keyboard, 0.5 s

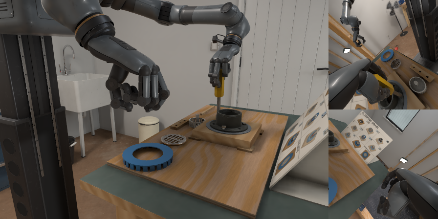R -48 115 389, 0 100 0, 96 -1 -27, 9, tips 17 29 107, 25 64 109, 6 44 75, -13 40 67. L 193 127 805, 1 100 -1, 63 0 78, 20, tips 17 -28 123, 25 -63 124, 6 -66 125, -13 -42 57. Base. Camera 319, 0 27 96, 100 0 0

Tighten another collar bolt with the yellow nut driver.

L> d5 w2 i1 e38 x15 thumb -1 1 1 index 0 -1 0 ring 0 -1 -1
